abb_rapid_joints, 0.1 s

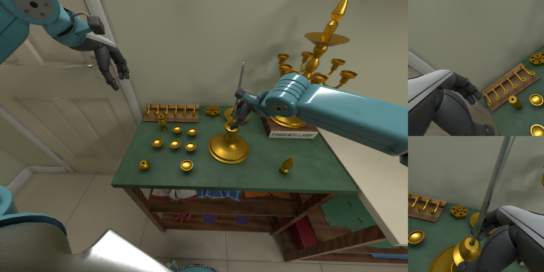R joints 101 10 -92 82 63 -53 83, 582 110 148, -10 44 -89, 99 16 -3, 52, tips 15 13 124, 24 80 125, 6 80 125. L joints 74 85 -30 120 74 -97 56, 448 437 286, 4 -6 -100, -89 -45 0, 50, tips 15 -14 124, 24 -79 125, 7 -79 125. Torso joints 234. Base. Camera 171 34 489, 63 30 -72, 43 -90 0
T_ROB_R: MoveAbsJ [100.6,9.5,-92.1,82.4,62.9,-52.8,82.7], vmax, fine, tool0;
T_ROB_R: g_MoveTo 52.1;
T_ROB_R: Set_thumb [15.2,13.0,124.4];
T_ROB_R: Set_index [24.2,80.3,125.3];
T_ROB_R: Set_middle [5.9,80.0,125.2];
T_ROB_L: MoveAbsJ [74.1,85.2,-30.4,119.9,74.1,-96.7,55.8], vmax, fine, tool0;
T_ROB_L: g_MoveTo 49.9;
T_ROB_L: Set_thumb [15.3,-14.3,124.1];
T_ROB_L: Set_index [24.1,-78.9,125.4];
T_ROB_L: Set_middle [6.5,-79.5,125.1];
Set_torso [234.5];
Set_base [0.0,0.0,0.0];

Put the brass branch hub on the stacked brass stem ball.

T_ROB_R: MoveAbsJ [101.1,10.0,-91.7,82.5,63.7,-53.1,82.0], vmax, fine, tool0;
T_ROB_R: g_MoveTo 52.3;
T_ROB_R: Set_thumb [15.4,12.8,124.4];
T_ROB_R: Set_index [24.1,80.6,125.3];
T_ROB_R: Set_middle [5.9,79.6,125.1];
T_ROB_L: MoveAbsJ [73.9,84.3,-30.7,119.7,73.2,-96.7,56.7], vmax, fine, tool0;
T_ROB_L: g_MoveTo 50.2;
T_ROB_L: Set_thumb [15.4,-14.1,124.1];
T_ROB_L: Set_index [23.3,-79.1,125.4];
